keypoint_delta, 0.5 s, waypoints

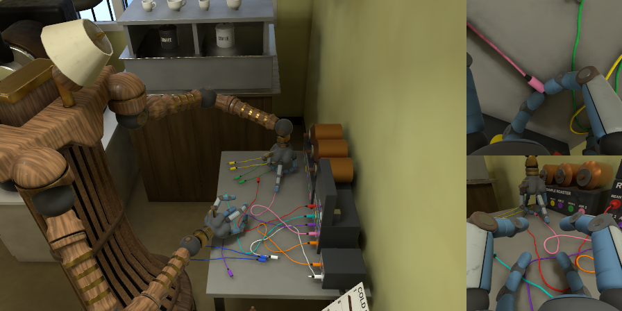R -33 1231 1124, 68 5 73, 49 71 -50, 75, tips 0 -48 178, 47 0 179, 0 47 179, -48 0 179. L 189 1324 1442, 0 100 0, -96 0 26, 7, tips 0 13 163, 146 0 158, 0 -14 163, -146 0 158. Base. Camera 1328, -3 64 77, 100 5 0

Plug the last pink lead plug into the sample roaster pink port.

R500499500500503501500502499i500500500m500500500r500500500 L500494500507500498493500502t500483486i486500510m500525478r514500511 B500500500
